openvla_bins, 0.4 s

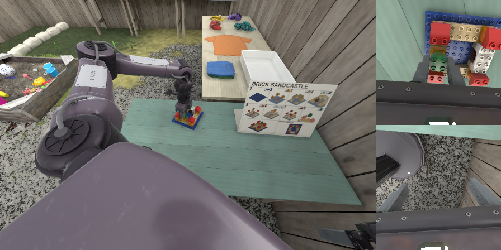R 372 243 288, 0 56 83, 100 -8 5, 110. L -21 -64 752, 0 57 82, 44 -74 51, 30. Base. Head 39 55. Camera 661, 0 -56 -83

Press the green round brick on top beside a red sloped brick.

128 128 128 128 128 128 255 128 128 129 128 128 128 0 128 128 128 128 128
